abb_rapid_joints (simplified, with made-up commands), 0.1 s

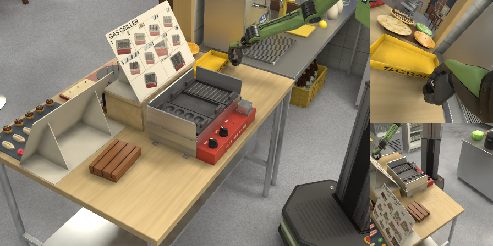R joints 4 37 52 -45 72, 380 -593 869, -1 -3 -100, 32 -95 3, 28, tips 15 24 124, 24 67 125, 6 68 125, -10 41 58. Torso joints 930. Base. Camera 1121 1336 2008, -19 -78 -60, -97 24 0
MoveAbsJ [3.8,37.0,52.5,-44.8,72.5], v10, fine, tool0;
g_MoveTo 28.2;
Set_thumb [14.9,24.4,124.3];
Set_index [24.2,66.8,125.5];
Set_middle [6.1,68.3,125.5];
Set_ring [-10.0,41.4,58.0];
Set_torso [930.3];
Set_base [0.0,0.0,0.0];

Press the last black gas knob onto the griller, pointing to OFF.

MoveAbsJ [0.0,39.1,64.6,-56.9,76.3], v500, fine, tool0;
g_MoveTo 13.4;
Set_thumb [16.9,47.4,117.8];
Set_index [22.2,56.4,122.5];
Set_middle [6.0,56.4,121.5];
Set_ring [-10.0,42.3,56.2];
